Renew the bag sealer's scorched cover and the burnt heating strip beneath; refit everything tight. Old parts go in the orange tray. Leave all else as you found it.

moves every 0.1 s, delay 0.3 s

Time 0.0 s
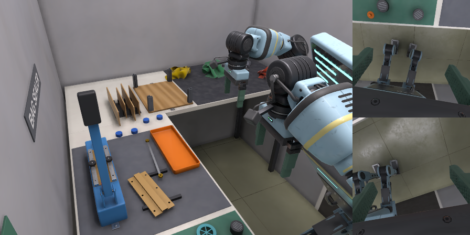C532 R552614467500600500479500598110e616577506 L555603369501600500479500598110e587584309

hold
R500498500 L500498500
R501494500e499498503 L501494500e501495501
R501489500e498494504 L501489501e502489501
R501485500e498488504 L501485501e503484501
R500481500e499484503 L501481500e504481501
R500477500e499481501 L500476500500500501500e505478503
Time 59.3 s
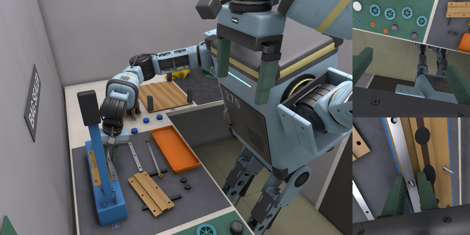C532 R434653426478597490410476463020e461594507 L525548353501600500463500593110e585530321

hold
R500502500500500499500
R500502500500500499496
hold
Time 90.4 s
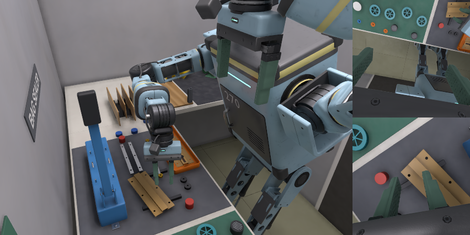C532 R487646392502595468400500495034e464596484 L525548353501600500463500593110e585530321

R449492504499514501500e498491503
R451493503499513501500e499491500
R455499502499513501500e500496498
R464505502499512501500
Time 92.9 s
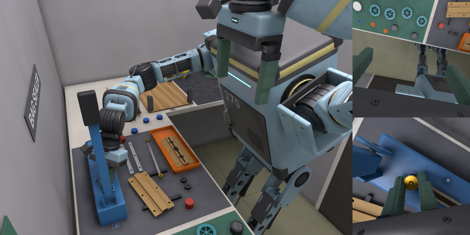C532 R439650394484593468409499542020e464597487 L525548353501600500463500593110e585530321

R501500500500484500500
R501500500500481500500
R501500500500481500500
R501500500500481500500
R501500500500481500500
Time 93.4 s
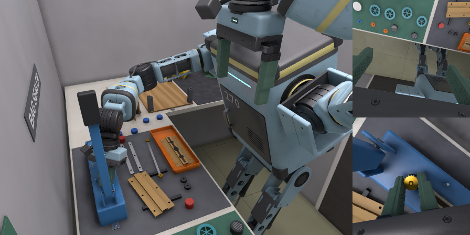C532 R439650394489593466404499528020e464597487 L525548353501600500463500593110e585530321

R501500500500481500500
R501501500501481500500e501497495
R501501500501482500500
R501501501500481500500
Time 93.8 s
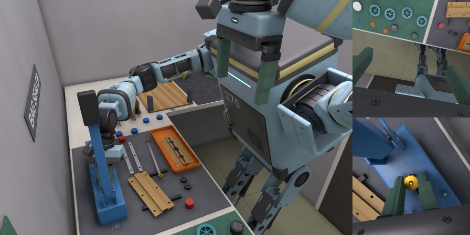C532 R439650394498593464400499502020e464598487 L525548353501600500463500593110e585530321

R502501501500481500500
R502501501500481500500
R502501501501481500500
R502501501501481500500
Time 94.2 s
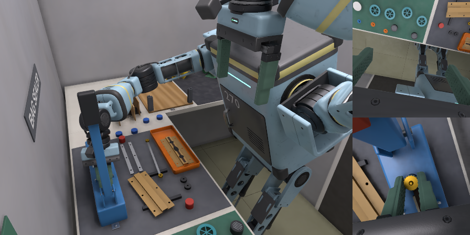C532 R440650394509593466405498470020e465597484 L525548353501600500463500593110e585530321

R502501501500481500500
R502501501500481500500
R502501501501481500500
R502501501501483501500
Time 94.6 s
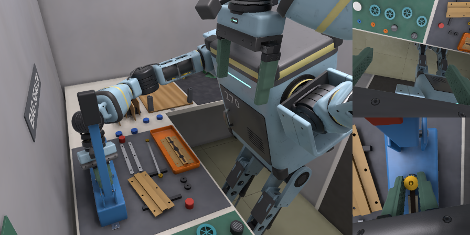C532 R440650394518594470417498444020e466597479 L525548353501600500463500593110e585530321

R502501501500489500500
hold
hold
hold
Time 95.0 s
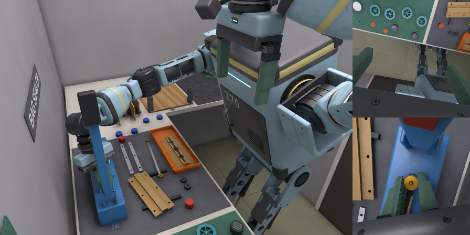C532 R440650394524594476434498425020e469596472 L525548353501600500463500593110e585530321

R502501501501500500510
R502501501501500500504
R504501496500502500500
R504499488500506500500
R499499493500509500500
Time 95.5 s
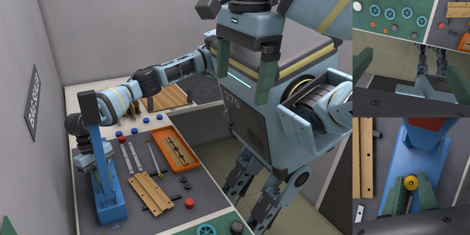C532 R440650394525594476436498423020e469596471 L525548353501600500463500593110e585530321

R485499511500510501500e494497514
R481499519500510501500e491498522
R492500516499509500500e491501526
R506500501499509500500
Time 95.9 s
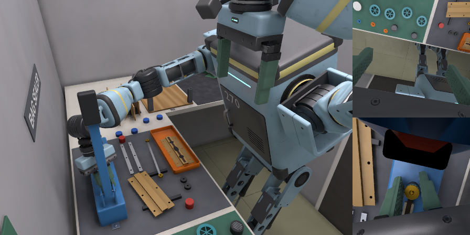C532 R441650392524594475430499428024e470596470 L525548353501600500463500593110e585530321

R517499483500509500500
R515500477500508500500
R505501484500506500500
R492501501500504500500
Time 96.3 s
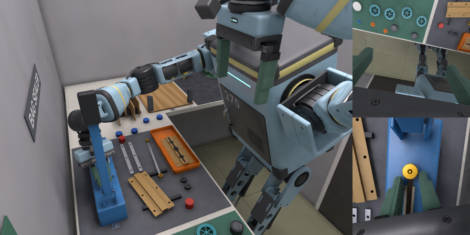C532 R438650398520594472422498438024e466596479 L525548353501600500463500593110e585530321

R483500519
R486500524
R494500517
R507501500
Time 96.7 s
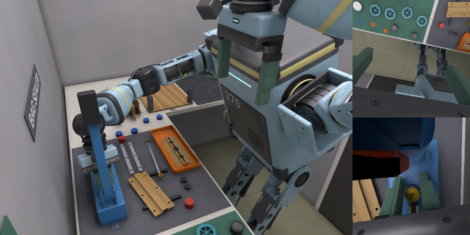C532 R441650390517594470416498446024e467597476 L526548353501600500463500593110e585530321

R516500482
R514500476
R506500483
R493500500
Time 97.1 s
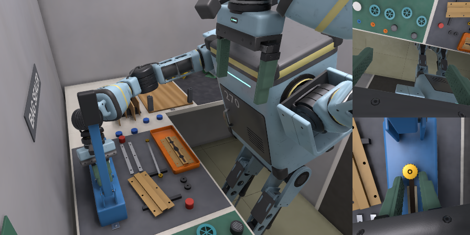C532 R438650398517594469415498447024e465597482 L525548353501600500463500593110e585530321

R484500519
R486501524e492497520
R494500517e494497518
R508500500e498500505
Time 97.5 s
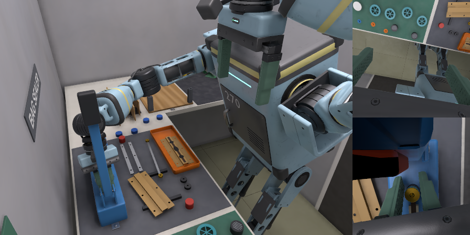C532 R441650390516594469415497447024e468597476 L526548353501600500463500593110e585530321

R516500481
R514500476
R505500483
R493500501
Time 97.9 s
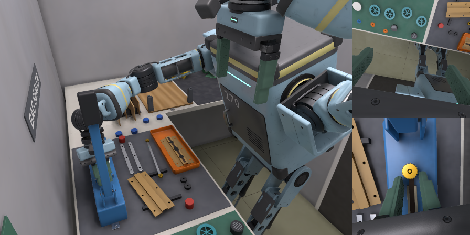C532 R438650398517594469415498447024e465597482 L525548353501600500463500593110e585530321

R484500519
R486500524
R494500517
R507500500
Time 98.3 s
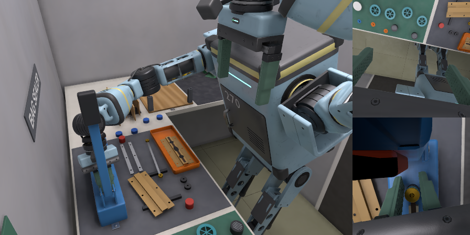C532 R441650391517594469415498447024e467596476 L526548353501600500463500593110e585530321

R516501481
R514500476
R505500484
R492500501
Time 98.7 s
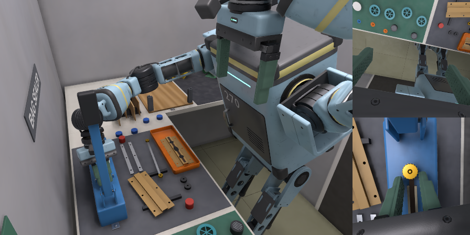C532 R438650398517594469415498447024e465597482 L525548353501600500463500593110e585530321

R484500519
R485501524e493497519
R494500516e494498517
R508500500e497500505
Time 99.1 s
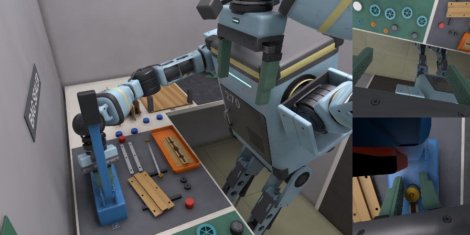C532 R441650391517594469415498447024e468597476 L526548353501600500463500593110e585530321

R517501482
R515499476
R505500483
R493500500
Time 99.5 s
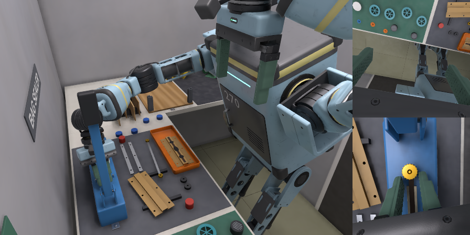C532 R438650397516594469415497447024e465597482 L525548353501600500463500593110e585530321

R484500519
R485500524
R494500517
R507500500
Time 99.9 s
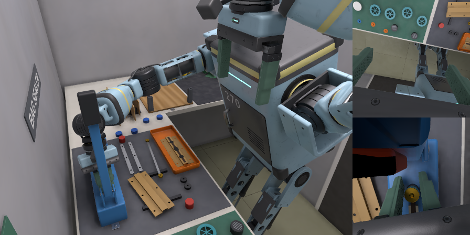C532 R441650391517594469415498447024e467597476 L526548353501600500463500593110e585530321

R516500481
R514500476
R505500484
R492500501
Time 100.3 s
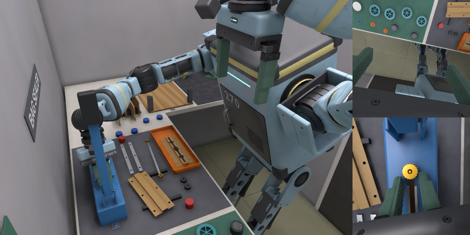C532 R438650398517594469415498447024e465597482 L525548353501600500463500593110e585530321

R484500519
R486499521e493497516
R497497505
R506497494
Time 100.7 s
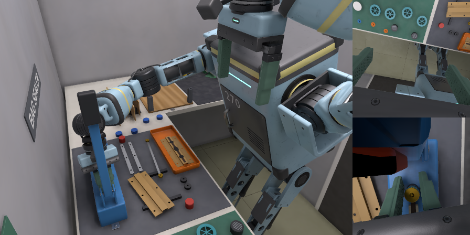C532 R441650391517594469415498447024e467597476 L526548353501600500463500593110e585530321

hold
hold
R500500500
hold
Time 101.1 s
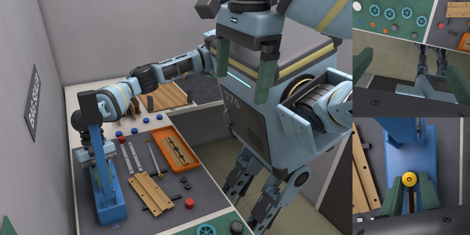C532 R439649395517594469415498447024e466596479 L525548353501600500463500593110e585530321

R500500500500500500476
hold
hold
hold
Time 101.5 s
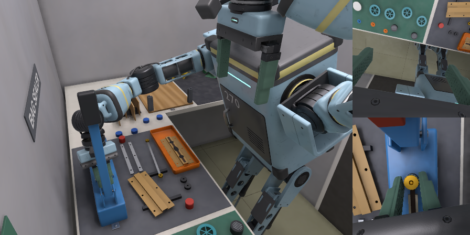C532 R440649394517594469415498447024e466596479 L525548353501600500463500593110e585530321

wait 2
R500498500500492500500
R500496500501484500500
R501495500500481500500
R501495501500482500500
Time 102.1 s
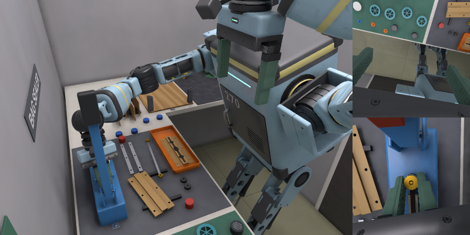C532 R440649394517594469415498447018e466596479 L525548353501600500463500593110e585530321

R501495500500489500500
hold
R500502501
hold
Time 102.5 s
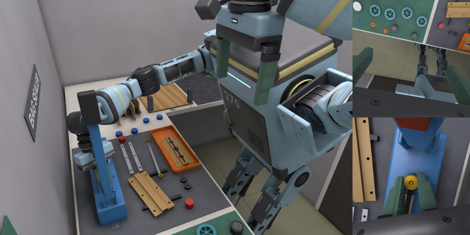C532 R440649394523594475429498429018e468595473 L525548353501600500463500593110e585530321

hold
hold
R500495500
R501488501500501500500
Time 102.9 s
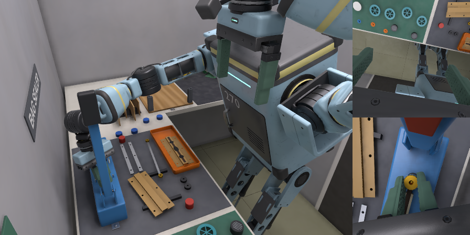C532 R440648394524594476434498425018e469594472 L525548353501600500463500593110e585530321

R508481504500504500500
R518479508500506500500e488493529
R528485514500507500500
R537494519501508500500
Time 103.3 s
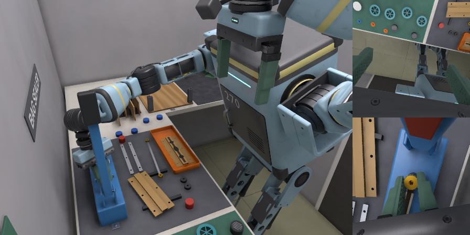C532 R440646394524594476434498425018e468594473 L525548353501600500463500593110e585530321

R542501520501508500500
R545503519500508499500
R546506518500508499500e498506530
R546509517500508499500e500505523
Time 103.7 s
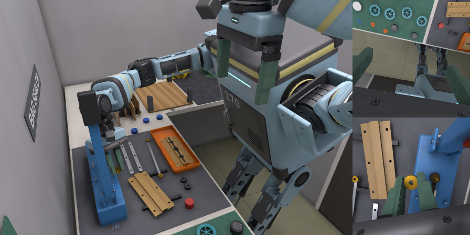C532 R452639401521594474426498433018e463593488 L525548353501600500463500593110e585530321

R546513515500509499500
R544518512500509499500
R539528510501509499500
R531535508500509499500
